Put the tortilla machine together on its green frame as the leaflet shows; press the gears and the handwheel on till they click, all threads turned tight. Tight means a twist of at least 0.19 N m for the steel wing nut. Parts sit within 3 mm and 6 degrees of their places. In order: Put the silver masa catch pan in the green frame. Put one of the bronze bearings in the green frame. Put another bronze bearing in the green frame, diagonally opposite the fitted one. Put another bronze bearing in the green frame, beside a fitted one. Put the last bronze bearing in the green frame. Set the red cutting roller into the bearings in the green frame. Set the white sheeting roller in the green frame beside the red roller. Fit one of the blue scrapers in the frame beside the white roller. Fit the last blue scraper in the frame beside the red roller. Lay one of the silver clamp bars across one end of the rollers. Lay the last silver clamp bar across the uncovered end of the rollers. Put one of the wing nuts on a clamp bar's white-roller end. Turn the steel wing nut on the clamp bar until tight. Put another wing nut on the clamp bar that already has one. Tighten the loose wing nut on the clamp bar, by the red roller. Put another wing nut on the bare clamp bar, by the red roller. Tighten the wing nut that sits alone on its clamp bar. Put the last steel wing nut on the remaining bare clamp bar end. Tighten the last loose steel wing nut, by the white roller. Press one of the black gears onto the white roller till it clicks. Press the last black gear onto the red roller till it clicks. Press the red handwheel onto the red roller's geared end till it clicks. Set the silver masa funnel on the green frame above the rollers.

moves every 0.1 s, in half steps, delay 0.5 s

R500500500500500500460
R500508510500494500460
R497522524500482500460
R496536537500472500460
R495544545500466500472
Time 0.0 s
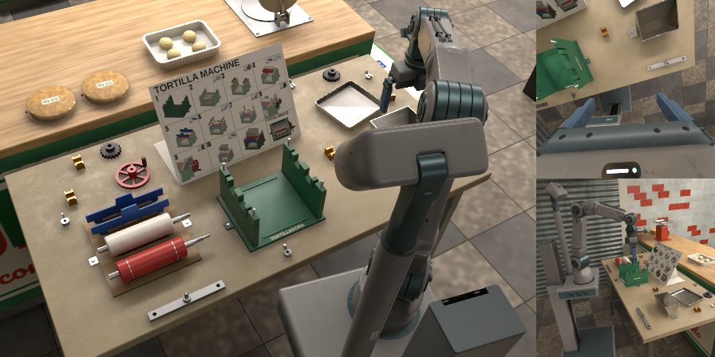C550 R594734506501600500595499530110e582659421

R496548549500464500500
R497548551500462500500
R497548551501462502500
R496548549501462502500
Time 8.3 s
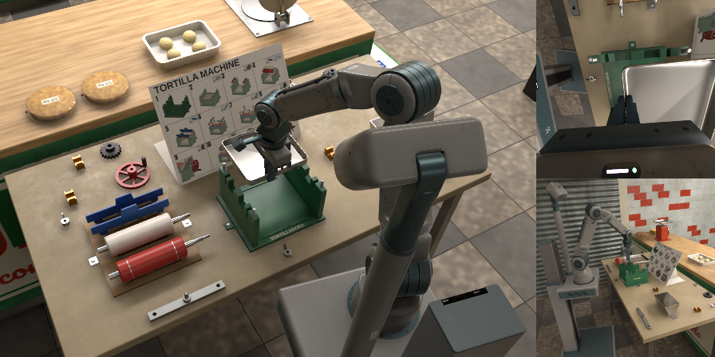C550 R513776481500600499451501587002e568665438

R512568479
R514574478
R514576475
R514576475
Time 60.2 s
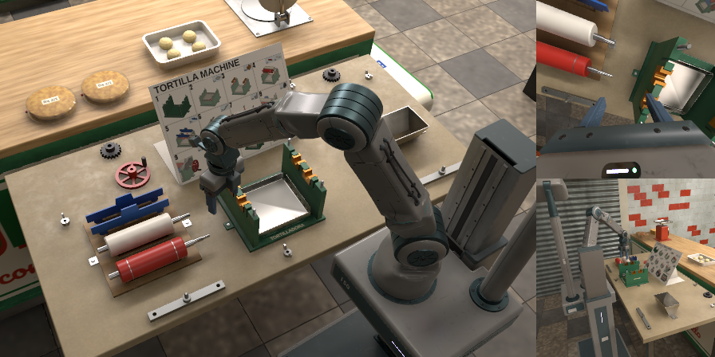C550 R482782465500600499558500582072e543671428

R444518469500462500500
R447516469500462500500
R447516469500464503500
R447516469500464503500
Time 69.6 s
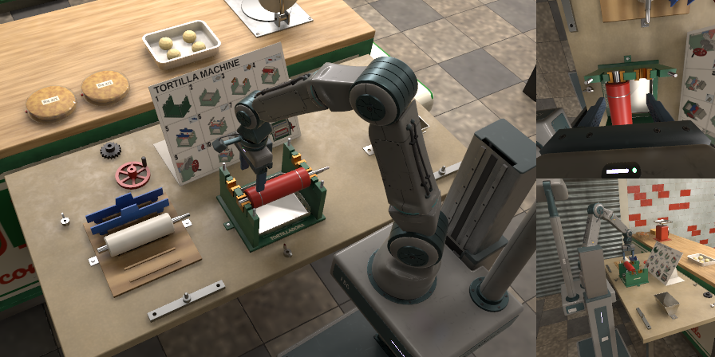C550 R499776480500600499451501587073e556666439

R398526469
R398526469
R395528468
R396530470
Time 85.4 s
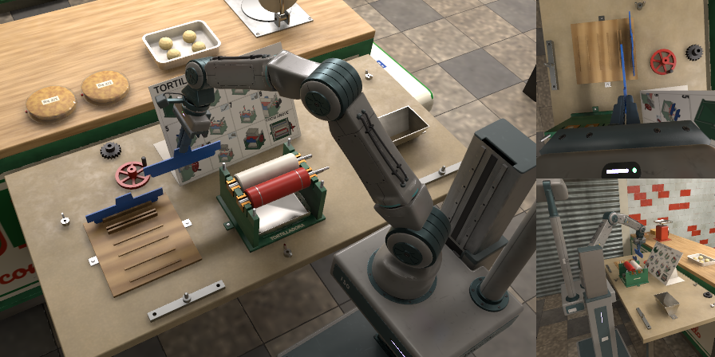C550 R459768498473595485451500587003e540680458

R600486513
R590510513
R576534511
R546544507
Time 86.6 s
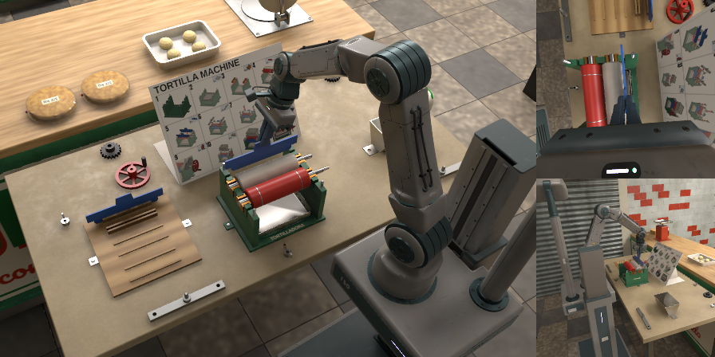C550 R507768504473595485451500587003e566665453

R498540501
R498538501
R502538499501502502500
R502538499
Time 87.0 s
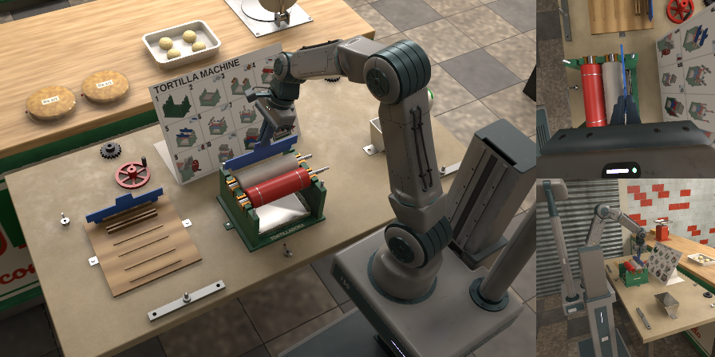C550 R507768504473595485451500587003e566665453

R500536500
R500532500
R500518500
hold
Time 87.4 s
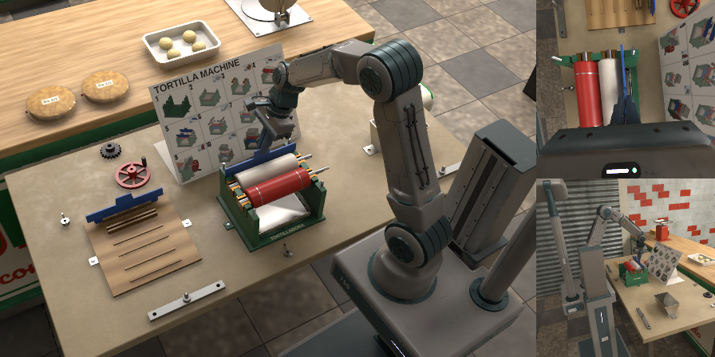C550 R507776504473595485451500587003e563667456

hold
R500504500499500498510
hold
hold
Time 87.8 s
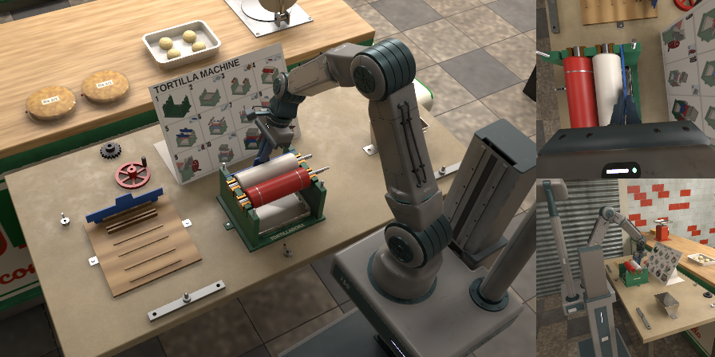C550 R507783504472595485452500588003e561669459

hold
hold
hold
R507484500
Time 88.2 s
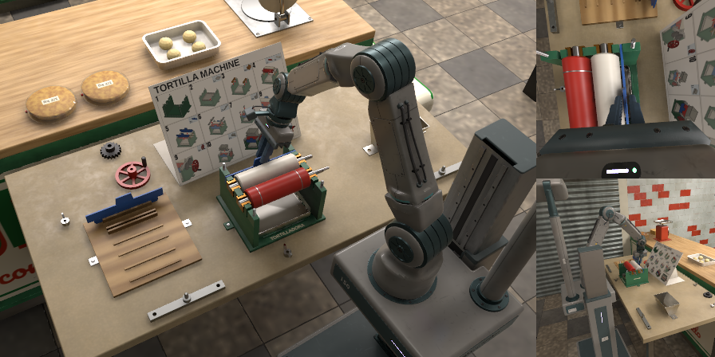C550 R507783505473595485452500588012e561670460

R508464501
R494446502
R471444493500500500507
R436468486
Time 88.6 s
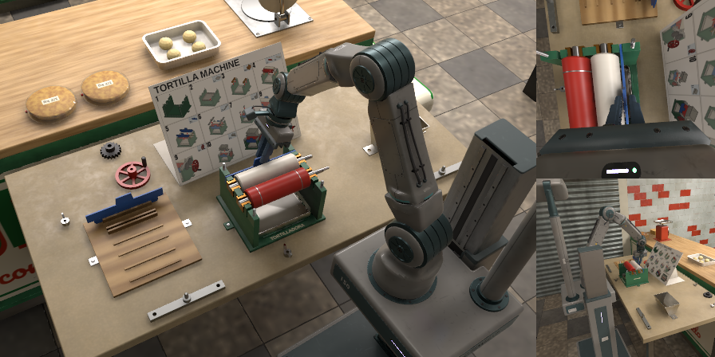C550 R507783505473595485452500588013e561670460

R411496477
R397514475
R397520475
R400520475
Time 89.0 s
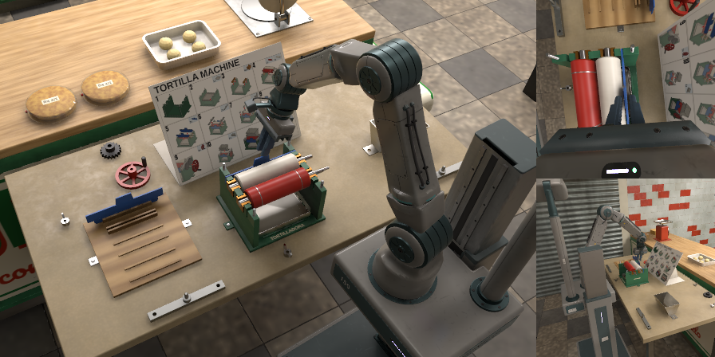C550 R507775505473595485452500588013e563668457

R401520474
R398520473
R398520473
R400520475
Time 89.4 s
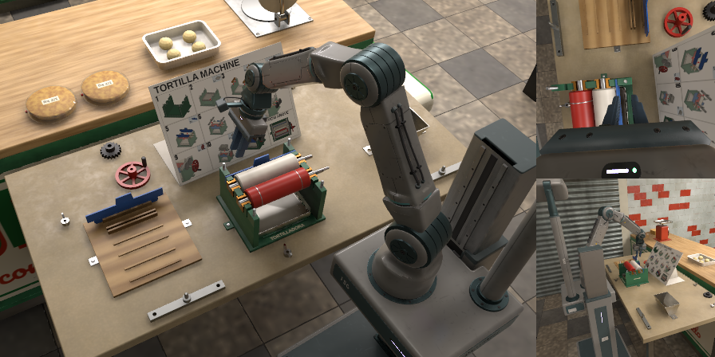C550 R488775501473595485452500588020e556670456

R400520475
R400518475
R400520475
R400520475
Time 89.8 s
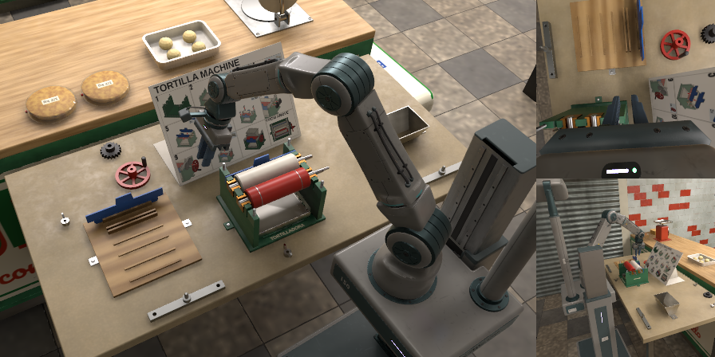C550 R466779496473595485452500588020e543678458

R401522474
R407530475
R417536480
R445538487
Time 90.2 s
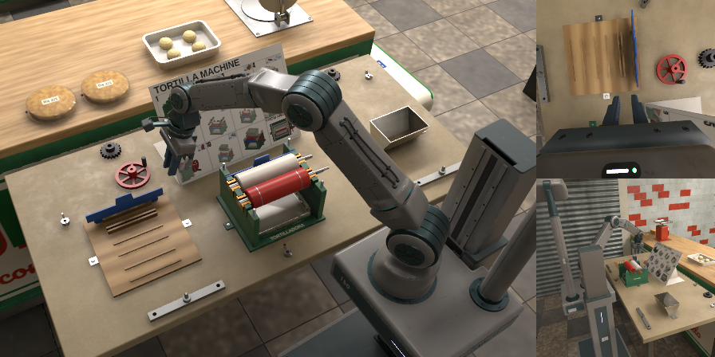C550 R447782492473595485452500588020e529689458

R471534493
R492518499
R497506500
hold
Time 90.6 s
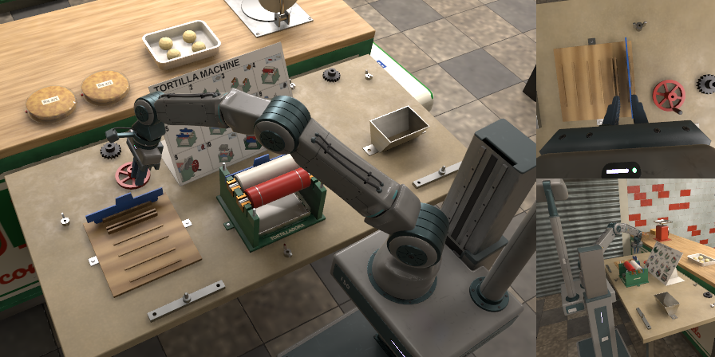C550 R424789486474595485452500588020e516705457

hold
hold
R495518496
R489536495500498500500
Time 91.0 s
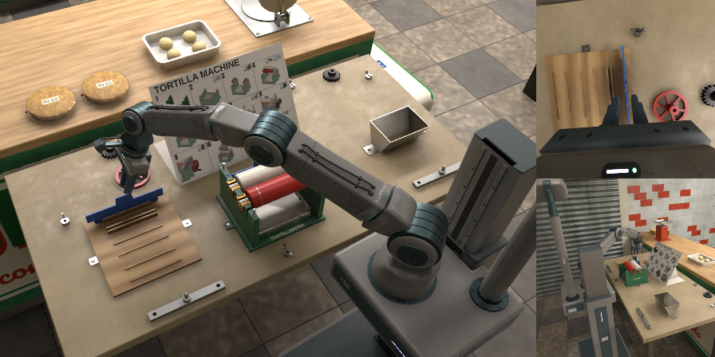C550 R418794485473595485452500588020e510716457

R487544495
R489534495
R495518496
R498506497
hold
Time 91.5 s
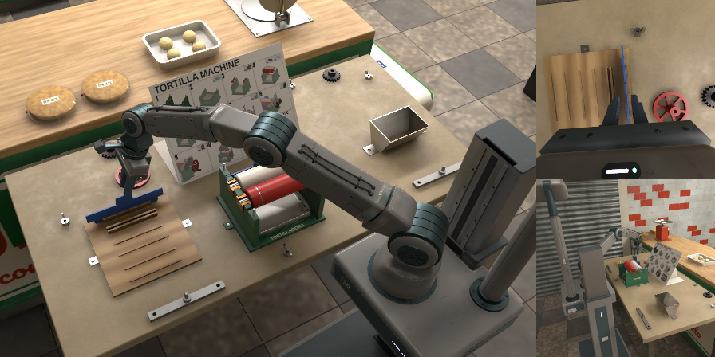C550 R417797485473595485452500588020e510717457

R500500500501500502480
hold
R500498500500500500500
hold
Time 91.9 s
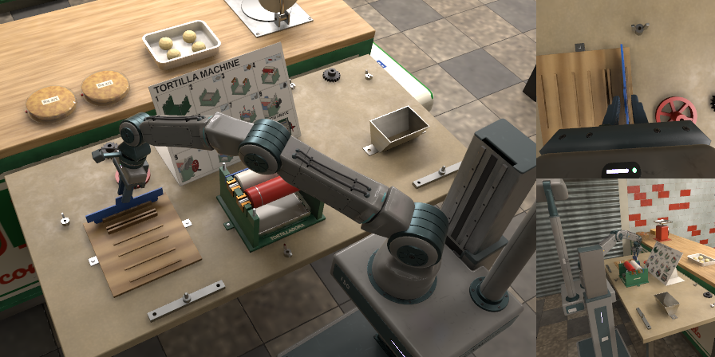C550 R415803484473595485451500587020e508723458

hold
hold
R504478499500502500500
R509458499500506500500
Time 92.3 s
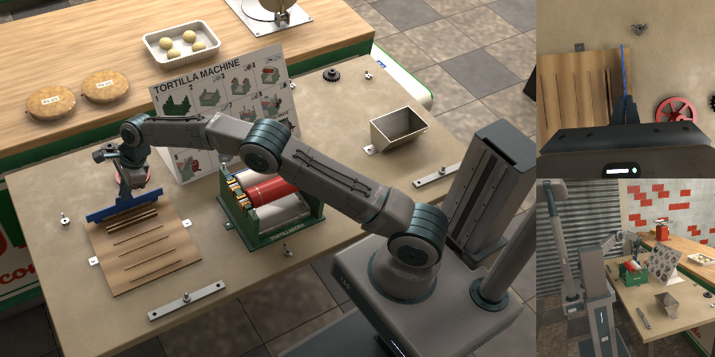C550 R415803484472595486451499587003e508722457

R526450499500518500500
R543458499500532500500
R554462501500538500500
R557464502499538498500e536422460
R555468498499538498500e533432457
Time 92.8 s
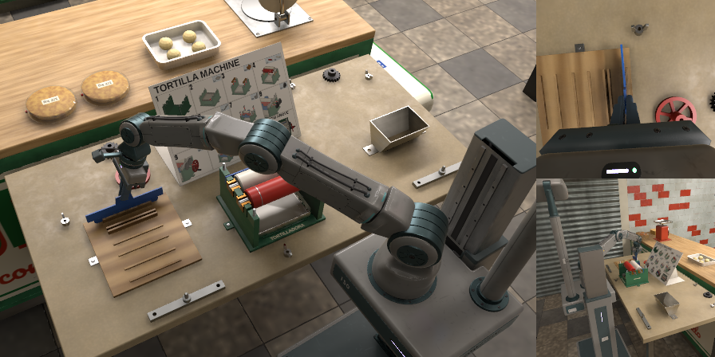C550 R415801484473595486451499587003e508721457

R555468498502540499500e536438460
R556468500502540499500e537444462
R556466500499538498500e534450462
R554468501499538498500
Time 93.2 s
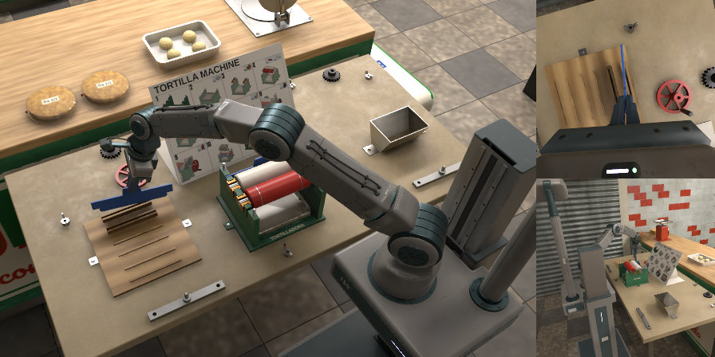C550 R422793484470595490466499594003e514705453

R554468501500538500500
R556468500500538500500
R558468499502538499500
R556468500502538499500
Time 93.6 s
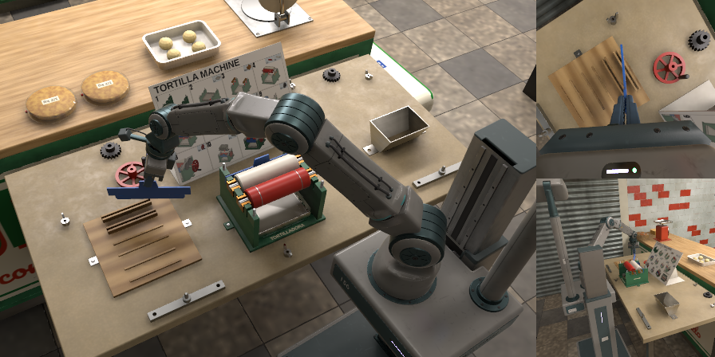C550 R435785483468595500498499600003e522691444

R556468500500540500500
R556468500499540498500
R558468499499538498500
R558468499502538499500
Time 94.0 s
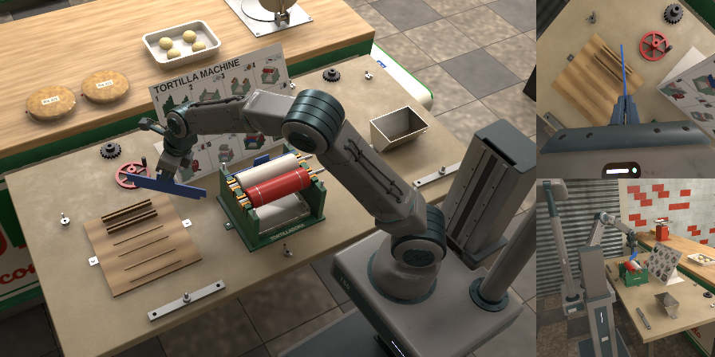C550 R447778483469595508526500596003e529682436

R558468499502538499500
R558468499500538500500
R558468499500540500500
R558468499500540500500
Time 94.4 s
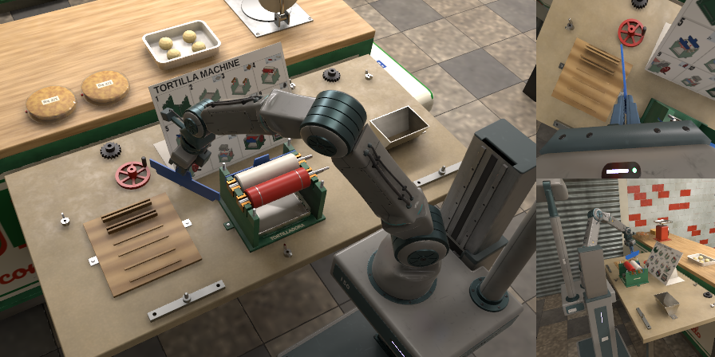C550 R459772483473595517553500585003e537675427

R557468497499538498500
R558468499499538498500
R558468499500540500500
R558468499502540499500
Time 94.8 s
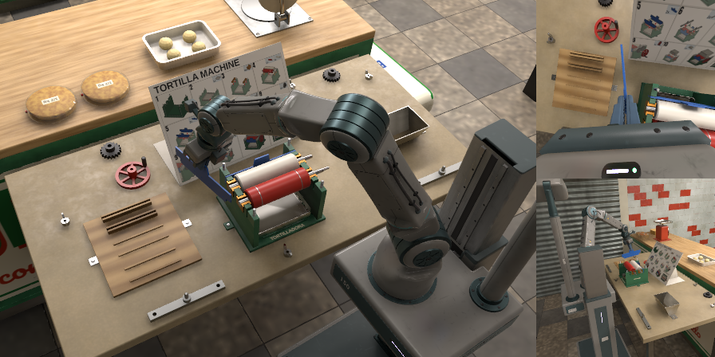C550 R472765482479595524575500567003e545670420

R558468496502538499500
R558468496500538500500
R559466498500540500500
R558468499500540500500
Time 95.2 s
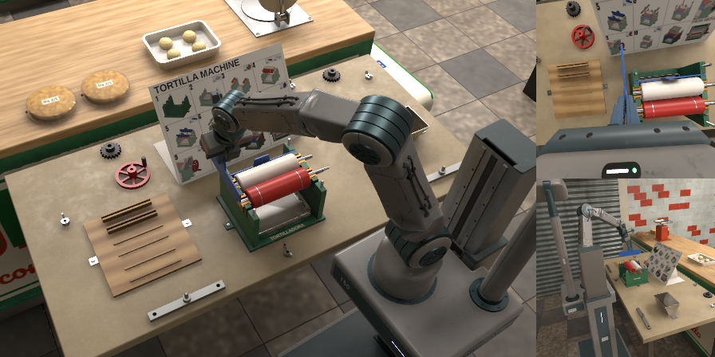C550 R484758481487595528591500542003e554666415

R557470497500538500500
R555474495500538500500e535492495
R551480496500540500500
R544490496500540500500
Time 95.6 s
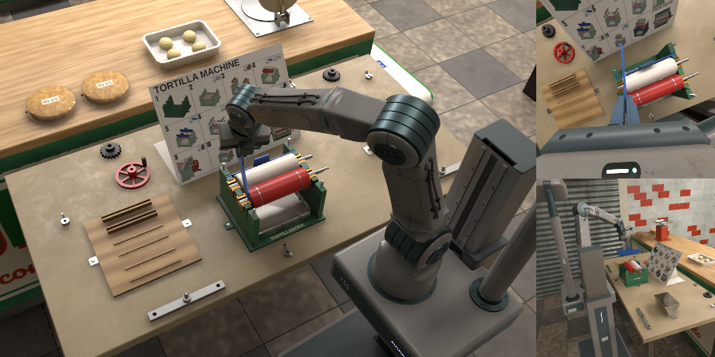C550 R496752480495595531599500515003e563662412

R539500497499538498500
R535510498499538498500
R530518498500540500500
R523528498500540500500
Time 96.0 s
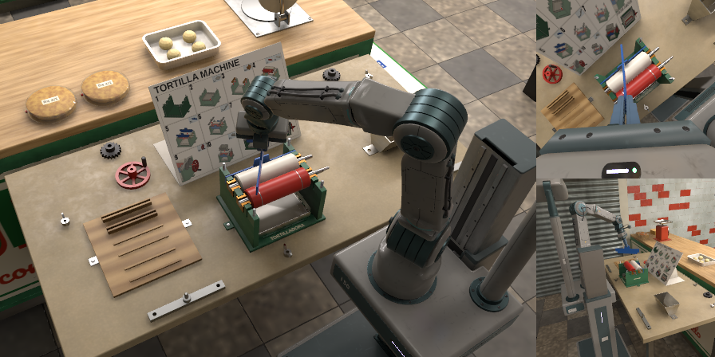C550 R509746480504595531599501486003e573660412

R518536497500538500500
R513548498500538500500
R508556497500538500500
R503560498500538500500
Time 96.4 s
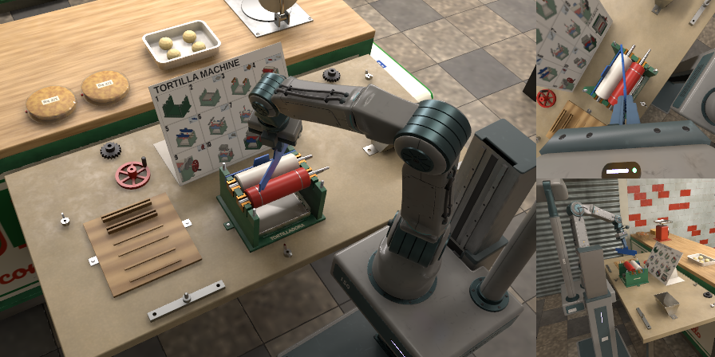C550 R517745479513595528591500458003e571661406

R502562499500538500500
R502554499500534500500
R502542499500526500500
R502524499501514502500
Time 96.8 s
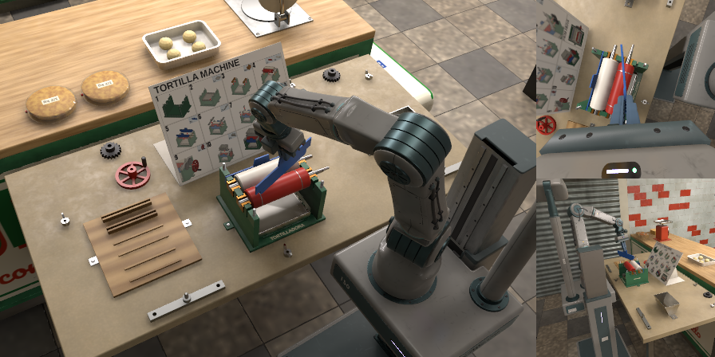C550 R522753478520595523575500434003e563664402

hold
hold
hold
hold
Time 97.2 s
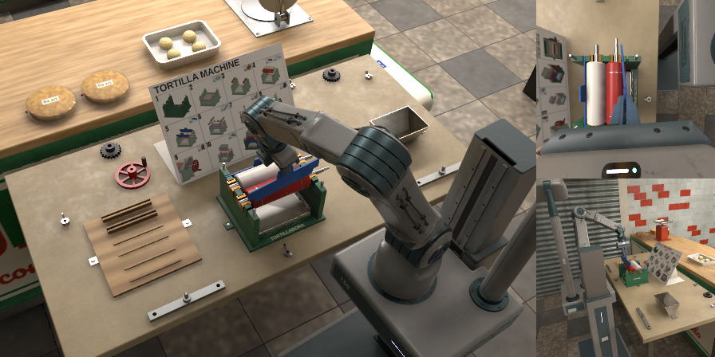C550 R522765477527595517554500416003e548671401

R503514500498502501500
R506530501
R503538500
R500538500
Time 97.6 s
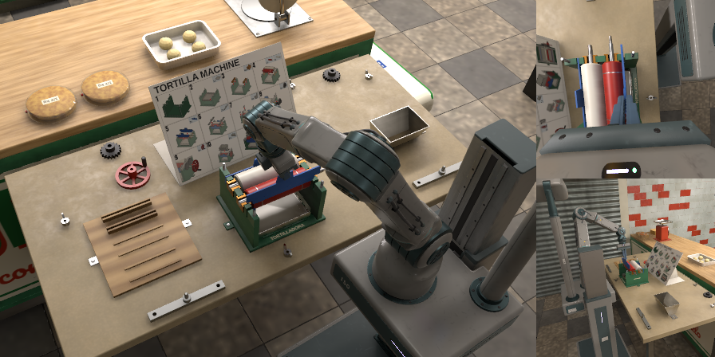C550 R522769477527595516549501413003e546672401

R500538500
R500538500
R500536500
R500532500
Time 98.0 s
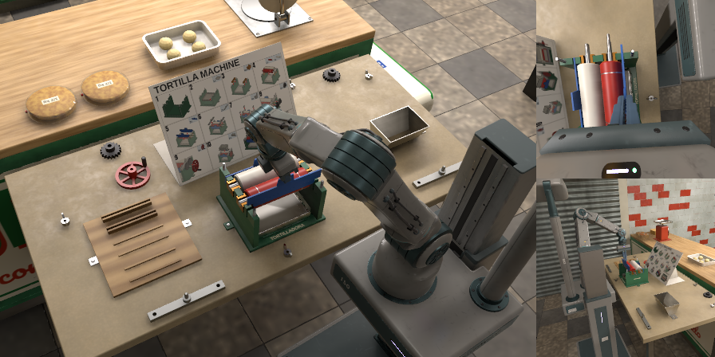C550 R523773477527595515548500412003e544673402

R500518500
R500506500
R500504500500500500500
hold
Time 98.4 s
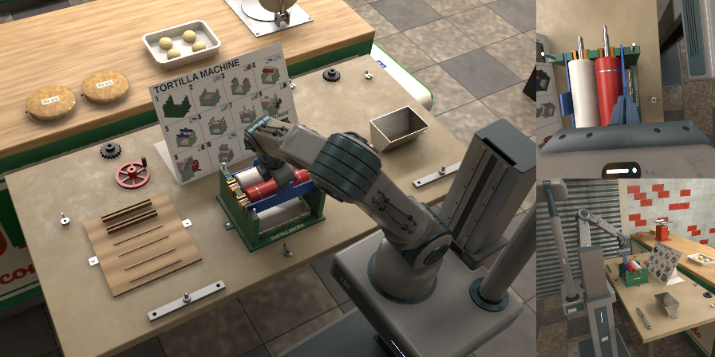C550 R523781477527595515548500412003e539676403

R500504500500500500510
hold
hold
hold
hold
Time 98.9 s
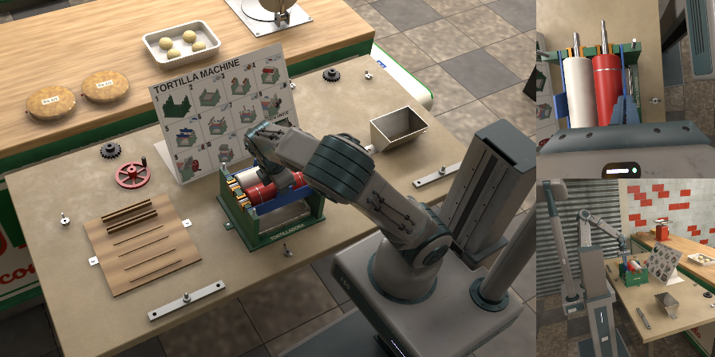C550 R523784477527595515548500412003e537677403

hold
R492480499
R484460494500498500500
R475446478497490502500
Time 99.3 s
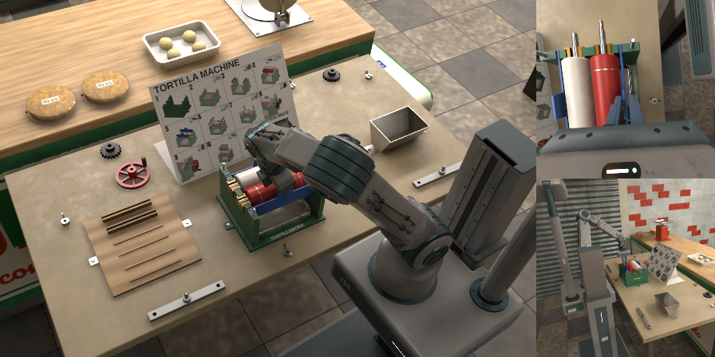C550 R523784477527595515548500412012e537677403

R463450465493482505523
R447478445492476506500
R432508428492476506500
R425526418492476506500
R424530419492476506500
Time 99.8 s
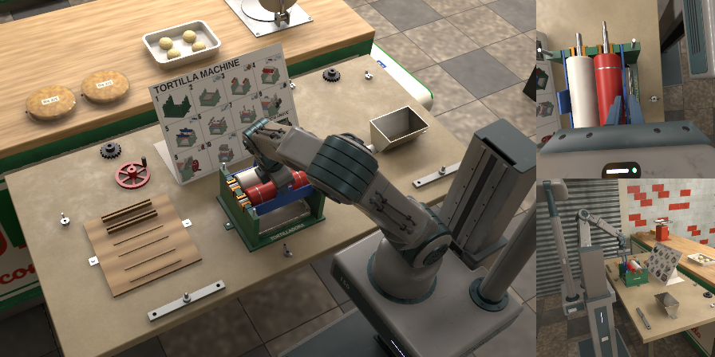C550 R522781477527595515548500412013e539676402

R427530420492476506500
R427530420490476507500
R427532420491476509500
R427532420491476509500
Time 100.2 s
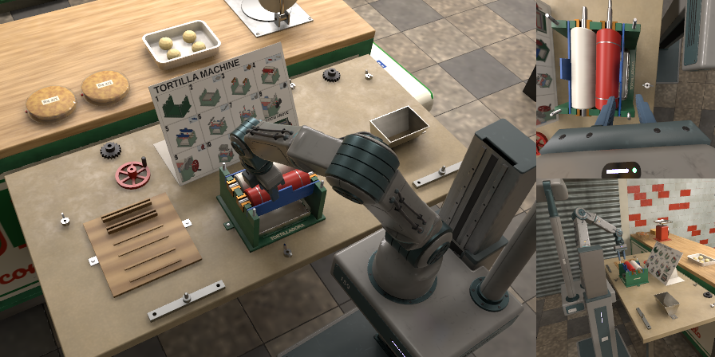C550 R510775466521597514562498421036e545673399

R427530420492474506500
R428530421492476506500
R428534421490476507500
R432542423490474507500
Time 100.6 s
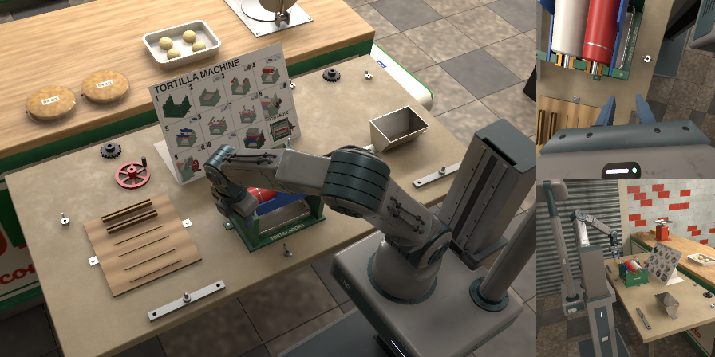C550 R494781449514598511575497434036e542676394

R441558436490472507500
R453570450491474509500
R472564471493480507500
R489548488493488505500
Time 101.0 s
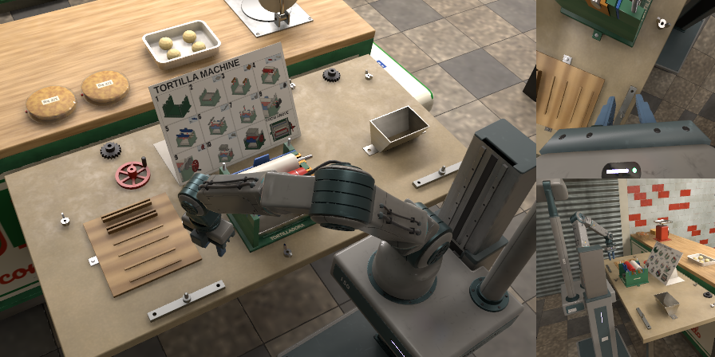C550 R478788432508599508586497449036e537682391

R499524498497494502500
hold
hold
hold
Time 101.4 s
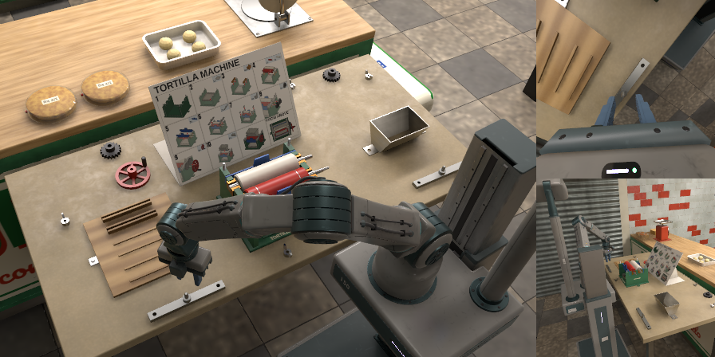C550 R465799419502600503594499466036e529689389

hold
R501516502
R500534500
R500542500
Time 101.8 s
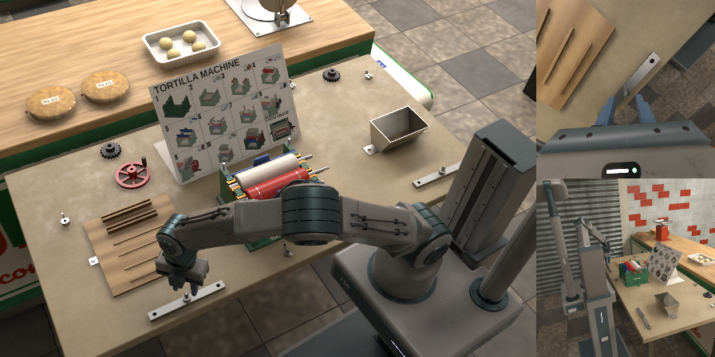C550 R463806417500600500596500472036e526692390

R498538501500498500500
R501534502
R500528500
R500518500
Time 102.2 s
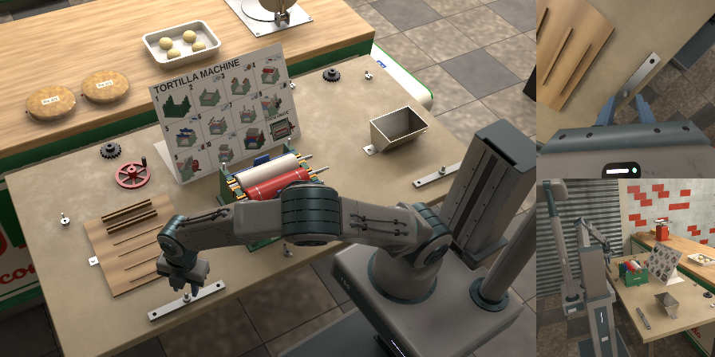C550 R464808417500600500596500472036e526692391

hold
hold
R500500500500500500464
hold
